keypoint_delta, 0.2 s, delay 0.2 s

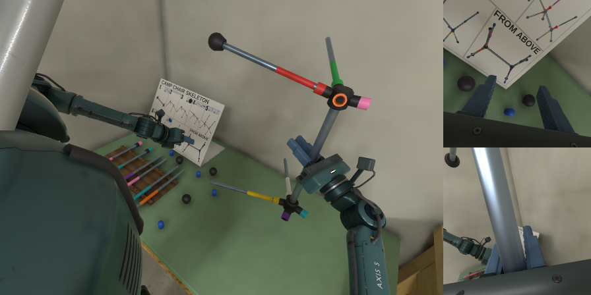R 212 296 419, -50 -26 83, 86 -1 51, 18. L -109 526 693, 54 65 54, 84 -41 -35, 58. Base. Camera 677, 5 61 79, 100 -8 0

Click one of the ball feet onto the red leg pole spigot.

R500500500515498509484499491 L497553495428563516411501509 B500500500
